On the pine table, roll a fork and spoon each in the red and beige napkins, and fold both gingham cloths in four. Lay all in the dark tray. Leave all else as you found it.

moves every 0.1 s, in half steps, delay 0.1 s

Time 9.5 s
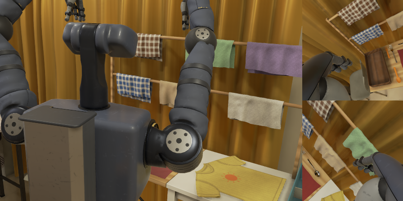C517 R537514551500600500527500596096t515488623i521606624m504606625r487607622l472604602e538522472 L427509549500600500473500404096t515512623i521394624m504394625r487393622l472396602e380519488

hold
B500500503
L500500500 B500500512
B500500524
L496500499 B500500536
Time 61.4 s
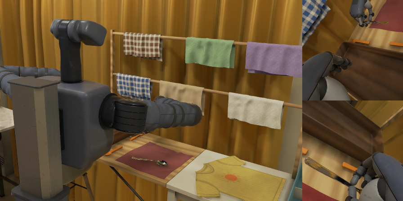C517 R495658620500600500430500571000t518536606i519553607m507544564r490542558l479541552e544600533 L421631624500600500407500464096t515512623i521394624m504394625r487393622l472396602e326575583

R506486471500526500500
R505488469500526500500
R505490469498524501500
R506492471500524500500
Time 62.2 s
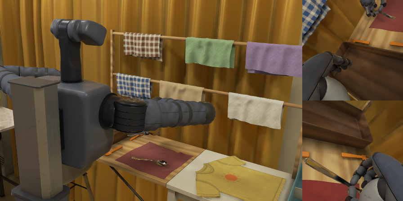C517 R498654607500600500461500592000t518536606i519553607m507544564r490542558l479541552e555594522 L421630624500600500407500464096t515512623i521394624m504394625r487393622l472396602e326575583

R505504463499526498500
R507506460499528498500
R507506460500530500500e512504478
R504506459500532500500
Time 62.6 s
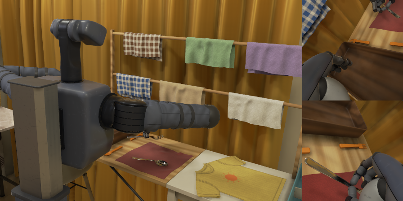C517 R499655599500600500481500598000t518536606i519553607m507544564r490542558l479541552e558595516 L421630624500600500407500464096t515512623i521394624m504394625r487393622l472396602e326575583

R506508458498532501500
R506508458498530501500
R506508457500530500500
R506508457500532500500
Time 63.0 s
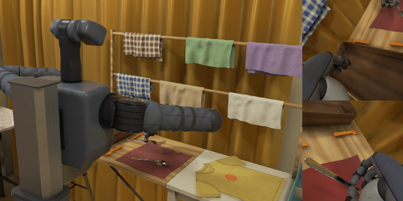C517 R501657589500600500505500600000t518536606i519553607m507544564r490542558l479541552e560597512 L421630624500600500407500464096t515512623i521394624m504394625r487393622l472396602e326575583

R506510458499532498500
R505510461499528498500
R505508461500526500500e500508494
R505508463498526501500
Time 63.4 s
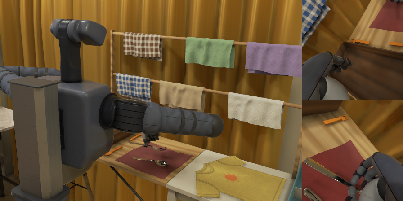C517 R502659580500600501528500596000t518536606i519553607m507544564r490542558l479541552e561601509 L421630624500600500407500464096t515512623i521394624m504394625r487393622l472396602e326575583

R504508465498524499500t502504499
R503508470499522498500
R503506474500518500500
R502506479500514500500
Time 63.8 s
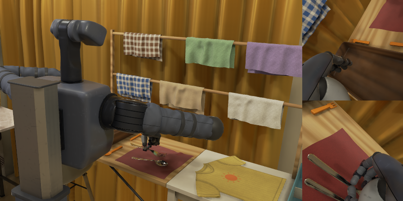C517 R503661573500600500545500590000t519537607i519553607m507544564r490542558l479541552e561604508 L421630624500600500407500464096t515512623i521394624m504394625r487393622l472396602e326575583

R502504480500512500500
R502504487498510501500
R502502493498506499500
hold
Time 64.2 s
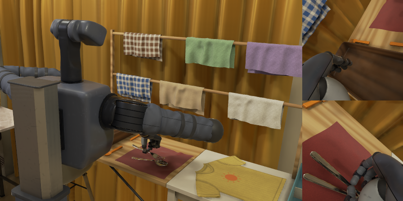C517 R504662569500600500552500585000t519537607i519553607m507544564r490542558l479541552e561606507 L421630624500600500407500464096t515512623i521394624m504394625r487393622l472396602e326575583

R498500499500500500500
hold
hold
R500502500
R502506499500498500500t499504497i500497499
